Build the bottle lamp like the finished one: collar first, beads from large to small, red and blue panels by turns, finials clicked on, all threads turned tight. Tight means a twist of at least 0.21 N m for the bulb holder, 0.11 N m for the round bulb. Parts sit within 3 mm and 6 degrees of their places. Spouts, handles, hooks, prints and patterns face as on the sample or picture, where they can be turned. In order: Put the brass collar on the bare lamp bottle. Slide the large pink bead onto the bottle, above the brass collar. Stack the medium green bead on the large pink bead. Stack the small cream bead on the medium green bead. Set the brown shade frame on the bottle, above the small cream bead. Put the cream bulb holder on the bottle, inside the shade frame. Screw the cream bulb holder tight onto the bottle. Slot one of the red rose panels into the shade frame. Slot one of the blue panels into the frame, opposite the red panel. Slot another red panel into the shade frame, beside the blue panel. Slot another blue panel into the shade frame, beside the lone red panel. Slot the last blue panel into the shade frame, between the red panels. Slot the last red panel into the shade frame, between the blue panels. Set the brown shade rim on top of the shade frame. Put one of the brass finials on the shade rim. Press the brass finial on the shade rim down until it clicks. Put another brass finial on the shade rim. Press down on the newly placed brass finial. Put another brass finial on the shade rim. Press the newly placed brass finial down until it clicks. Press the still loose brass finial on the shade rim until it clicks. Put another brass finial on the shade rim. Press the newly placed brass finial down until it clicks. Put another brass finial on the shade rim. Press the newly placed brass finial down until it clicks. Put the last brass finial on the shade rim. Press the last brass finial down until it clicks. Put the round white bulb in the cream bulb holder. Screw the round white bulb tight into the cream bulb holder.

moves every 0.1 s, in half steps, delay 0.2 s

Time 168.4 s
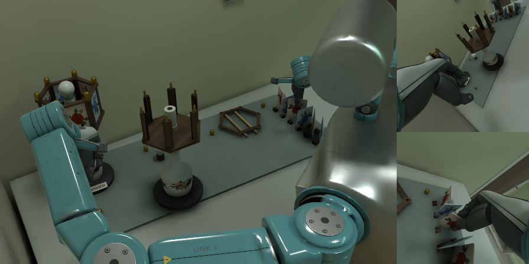C537 R576702563502600507530493595000t514538625i524549625m506553625e638636525 L436653424500600500498500400034t515478624i524429625m507429625e466629341

R441438465498490499500
R430440453498486499500
R426440445500484500500
R429442442500484500500
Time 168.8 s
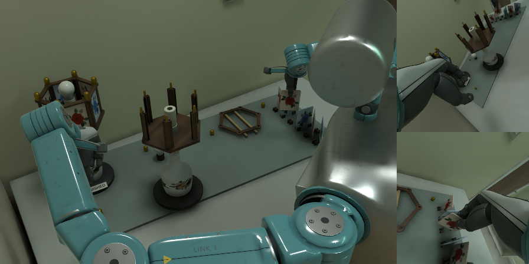C537 R565691557502600507523493597000t514538625i524549625m506553625e631633528 L436653424500600500498500400034t515478624i524429625m507429625e466629341

R430442440500482500500
R431442439500482500500t503514495
R434440436500484500500e432456507
R438440434498484499500e431450503
